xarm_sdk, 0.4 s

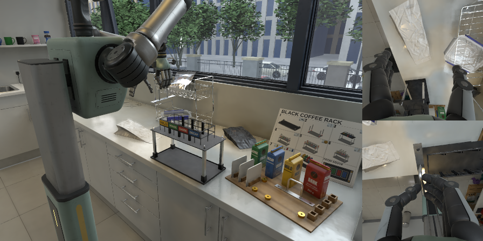R 472 69 419, 1 -1 -100, -1 -100 1, 3, tips 0 -12 145, 23 8 146, 0 9 146, -23 10 146. L 574 419 309, 0 0 -100, 98 -20 0, 126, tips 0 76 145, 23 -74 147, 0 -74 147, -23 -74 147. Base. Camera -325 -874 661, 66 67 -34, 71 -71 -2
right.set_servo_cartesian([471.8, 69.3, 418.8, 179.2, -0.6, -0.4])
right.set_gripper_position(23)
right.move_thumb(0.0, -11.8, 144.7)
right.move_index(23.0, 7.8, 146.2)
right.move_middle(0.0, 9.3, 146.2)
right.move_ring(-23.0, 9.9, 146.3)
left.set_servo_cartesian([574.4, 419.2, 308.7, -179.8, 0.1, 78.6])
left.set_gripper_position(850)
left.move_thumb(0.0, 75.7, 144.9)
left.move_index(23.0, -74.0, 146.6)
left.move_middle(0.0, -74.0, 146.6)
left.move_ring(-23.0, -74.0, 146.5)
base.move(0.0, 0.0, 0.0)

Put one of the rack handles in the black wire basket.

right.set_servo_cartesian([471.1, 78.1, 331.7, 179.4, -0.7, -0.3])
right.set_gripper_position(0)
right.move_thumb(0.0, -3.3, 140.5)
right.move_index(23.0, 2.9, 143.9)
right.move_middle(0.0, 5.5, 144.5)
right.move_ring(-23.0, 5.7, 144.5)
left.set_servo_cartesian([574.8, 418.6, 308.7, -179.8, 0.1, 78.6])
base.move(0.0, -0.1, 0.0)
